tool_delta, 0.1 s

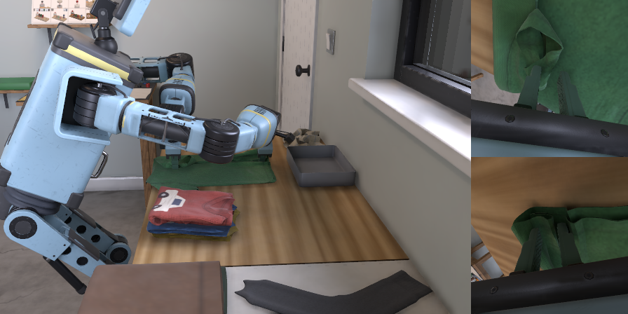R 90 577 1505, -4 82 57, 4 57 -82, 23. L -204 569 1429, -4 91 42, 6 42 -90, 23. Base. Camera 602, 0 36 93, 100 0 0

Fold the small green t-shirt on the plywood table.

R501500487493500500501 L500500487495501500502 B500500500
